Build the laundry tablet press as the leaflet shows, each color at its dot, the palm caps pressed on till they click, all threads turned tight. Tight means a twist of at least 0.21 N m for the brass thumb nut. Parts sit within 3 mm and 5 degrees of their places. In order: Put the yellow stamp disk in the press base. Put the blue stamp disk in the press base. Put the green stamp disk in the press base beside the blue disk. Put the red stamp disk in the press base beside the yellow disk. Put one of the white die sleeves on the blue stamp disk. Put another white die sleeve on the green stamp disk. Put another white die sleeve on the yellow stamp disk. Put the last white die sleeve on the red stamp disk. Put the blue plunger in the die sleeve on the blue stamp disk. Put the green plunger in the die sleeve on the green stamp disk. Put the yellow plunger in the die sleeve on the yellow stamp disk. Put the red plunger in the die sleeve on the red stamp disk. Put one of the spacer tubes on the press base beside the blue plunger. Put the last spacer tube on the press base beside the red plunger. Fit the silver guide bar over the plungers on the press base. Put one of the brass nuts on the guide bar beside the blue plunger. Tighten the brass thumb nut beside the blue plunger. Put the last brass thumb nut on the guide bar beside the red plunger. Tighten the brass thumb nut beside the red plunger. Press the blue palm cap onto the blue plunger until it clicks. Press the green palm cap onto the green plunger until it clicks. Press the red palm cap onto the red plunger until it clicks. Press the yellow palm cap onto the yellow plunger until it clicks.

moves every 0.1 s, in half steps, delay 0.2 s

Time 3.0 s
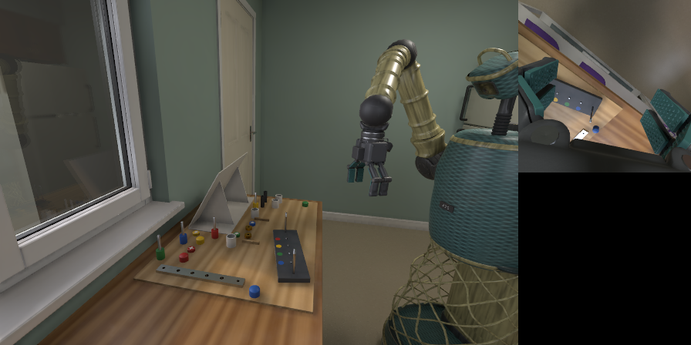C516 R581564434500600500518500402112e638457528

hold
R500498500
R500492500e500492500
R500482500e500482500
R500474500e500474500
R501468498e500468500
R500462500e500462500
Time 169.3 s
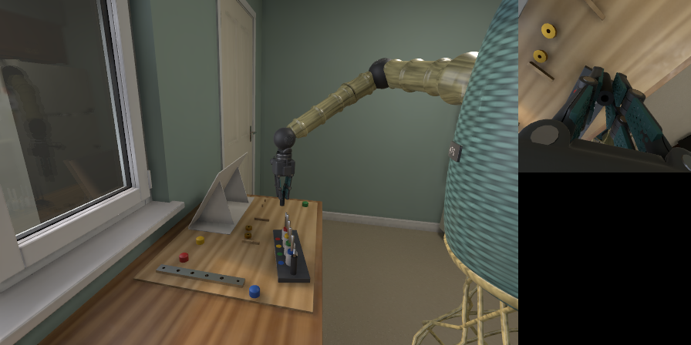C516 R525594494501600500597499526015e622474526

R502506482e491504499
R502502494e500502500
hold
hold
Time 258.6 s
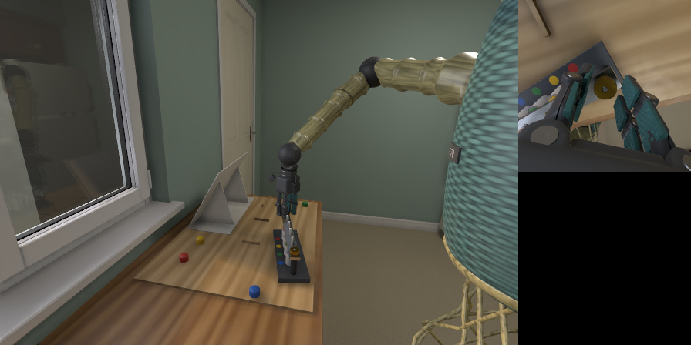C516 R527607486499600501559500581040e612473524

R501500498501408498500
R499500497500422500460e492494497
R499498497500464500500
R500498500500522500500
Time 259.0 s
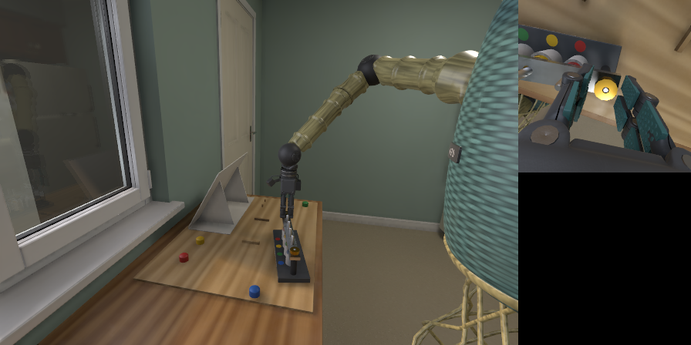C516 R527607486499600501495499600040e610472524

R502500497500566500500e508508503
R502500497500590500500
R502500497498600499500e509512504
R502500497497604501500
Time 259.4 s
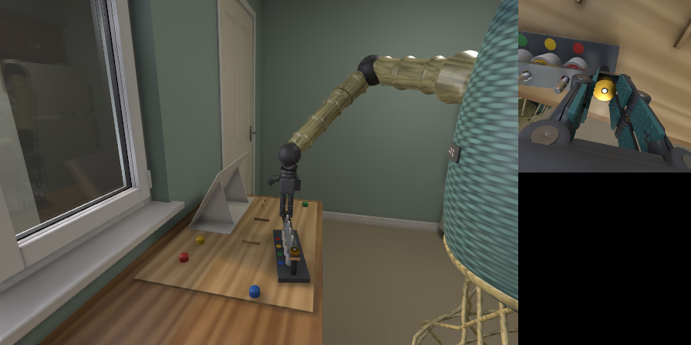C516 R526607486499600501531499595026e611472524

R502500497499606502500e508510503
R502500497499604502500e508512503
R502500497497604501500e512514504
R502500497497606501500
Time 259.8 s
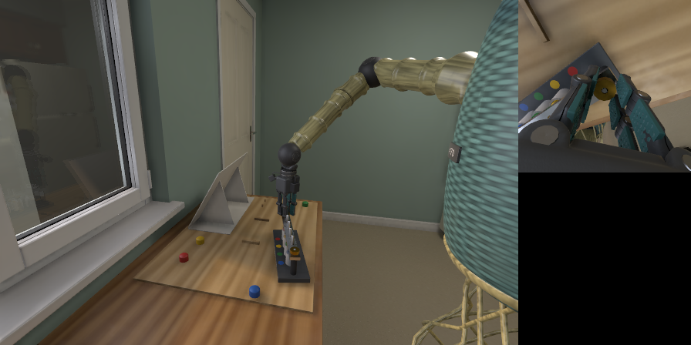C516 R526607486499600501588500548026e612474524

R502500497499604502500e512512504
R501500496500604500500
R502500497499604502500e508514503
R502500497499604502500
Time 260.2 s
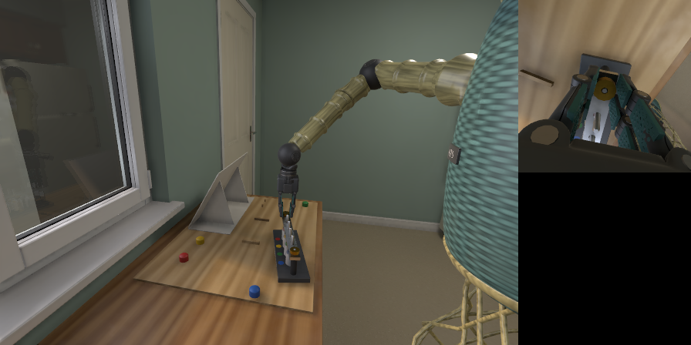C516 R526607486500600501597501474026e614476525

R502500497499604502500e512516504
R502500497500604500500
R502500497499604502500e512512504
R502500497499604502500
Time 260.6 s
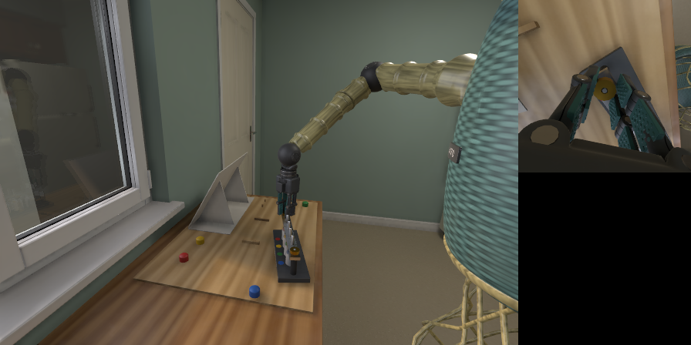C516 R526607486500600501544501410026e615478525

R502500497499604502500e506510502
R502500497498604499500e506514502
R502500497498604499500
R502500497499604502500e511514502
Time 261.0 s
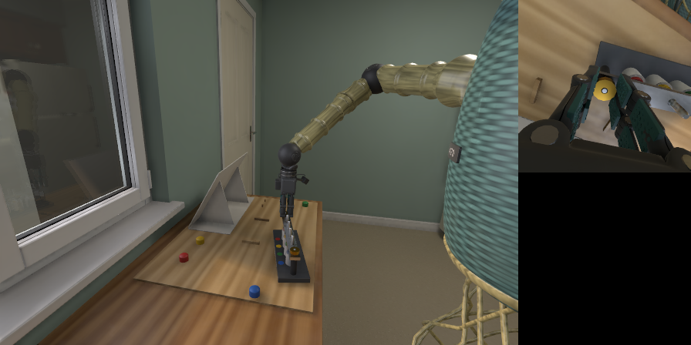C516 R526607486499600501479501402026e617480526

R502500497499604502500
R502500497499604502500e511514502
R502500497497604501500
R502500497497606501500
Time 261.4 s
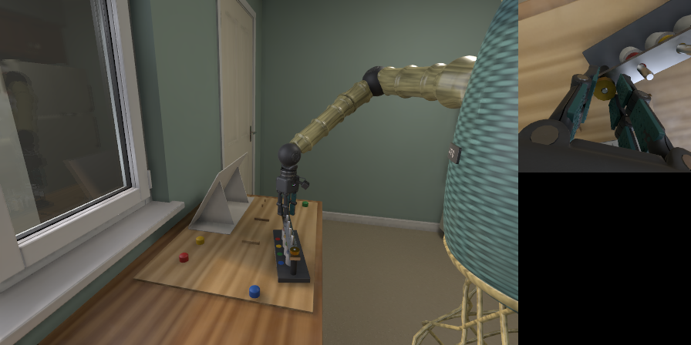C516 R526607486499600502418500443026e618483526

R502500497499606502500e511514502
R502500497499604502500
R502500497499600502500
R502500497499588502500e506506502
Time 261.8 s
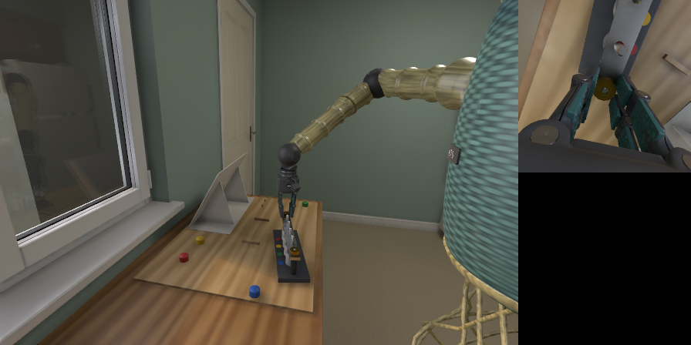C516 R526608486500600501403499525026e619485527

R502500497499568502500
R502500497499536502500
hold
hold
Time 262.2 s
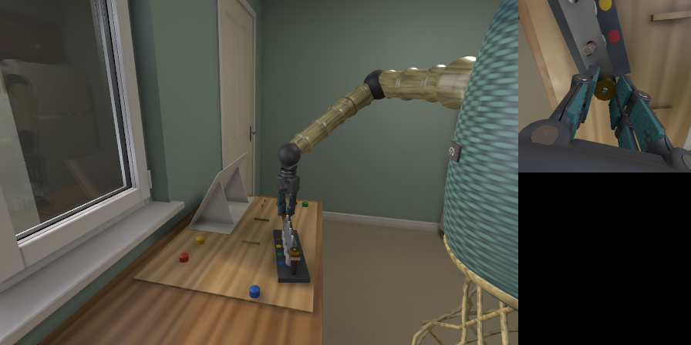C516 R526608486499600501420499559026e620485527

R501498498500500500500
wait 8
R501500498500474500514
R502500497500444500500
R502500497500420500500e500494500
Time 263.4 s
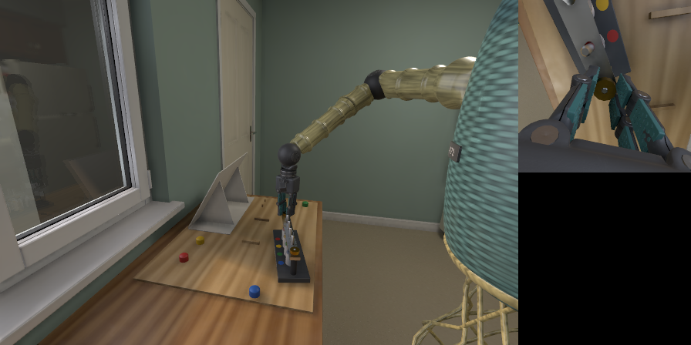C516 R526608486499600501418499558026e620485527

R499498497500406500500
R500500500501402498500e496494499
R498498499501398498500
R499498497500398500500
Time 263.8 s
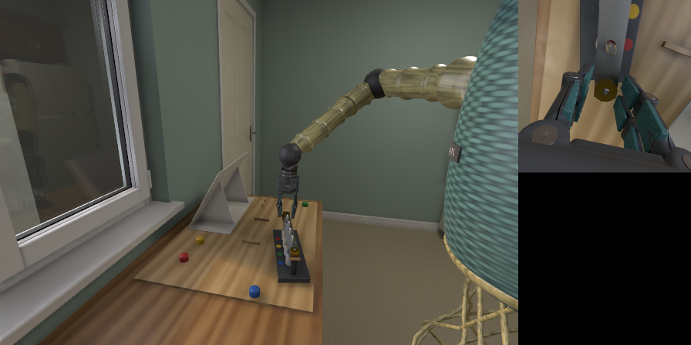C516 R527608486499600501400499500040e619484526

R498498499500398500500e496488499
R501500498500398500500
R500500500500400500500e494492498
R500500500503398499500
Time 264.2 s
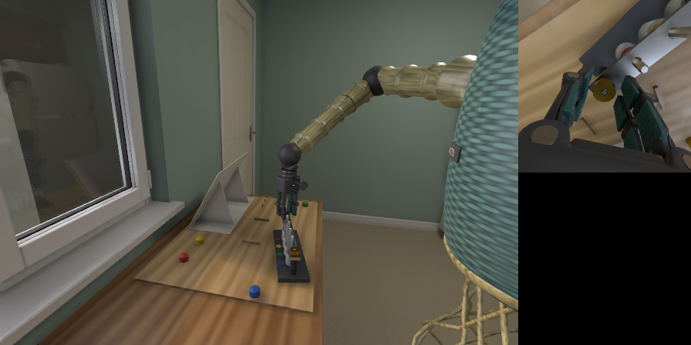C516 R527608486499600501428500431040e617481526

R501498498503398499500e494492498
R499498497500398500500
R499500497500398500500e494494498
R498500499500400500500
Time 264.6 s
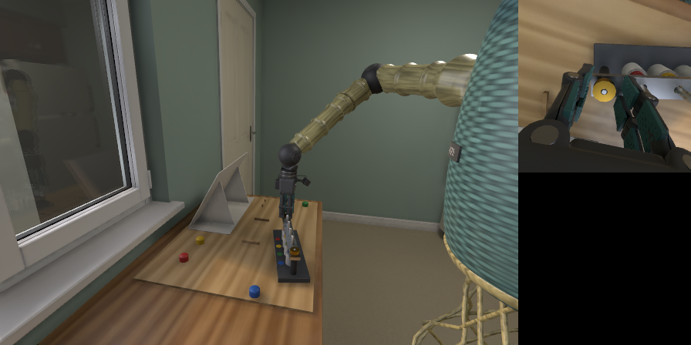C516 R527608486499600501495501400040e616479526

R500498500501398498500e494490498
R500498500501398498500
R501500498500398500500e477472491
R499500497500398500500
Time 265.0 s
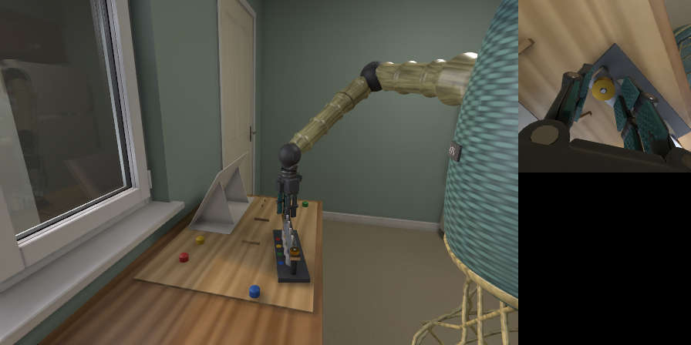C516 R527608486499600501565501424040e614477525

R498498499502398501500
R500498500502398501500
R501498498501398498500e492490497
R499498497501400498500
